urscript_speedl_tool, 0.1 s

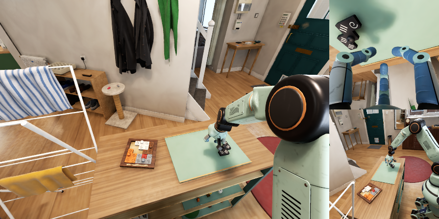R 271 599 485, 2 95 32, -78 -19 60, 36, tips 0 -26 147, 22 13 147, -22 13 147. Base. Camera 1532, 0 62 78, 100 0 0

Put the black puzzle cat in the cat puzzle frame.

speedl(in_tool([-0.118, -0.157, 0.036, 0.41, 0.55, -0.07]), a=5)
rq_move(191)
set_thumb([0.000, 0.000, 0.000])
set_index([0.000, 0.000, 0.000])
set_middle([0.000, 0.000, 0.000])
set_base([0.000, 0.000, 0.00])
